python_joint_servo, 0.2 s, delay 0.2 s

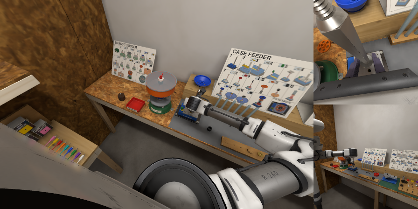R joints 61 93 -109 124 37 -63 86, 780 -19 95, 68 -6 -74, -8 -100 1, 36. Torso joints 665. Base. Camera 242 29 670, 60 24 -77, 37 -93 0
arm.servo_j([1.058, 1.630, -1.900, 2.157, 0.646, -1.093, 1.501])
arm.gripper.move(0.036)
torso.move(0.665)
base.move(0.000, 0.000, 0.000)

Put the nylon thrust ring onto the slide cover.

arm.servo_j([1.047, 1.561, -1.959, 2.121, 0.556, -1.084, 1.517])
arm.gripper.move(0.031)
torso.move(0.664)
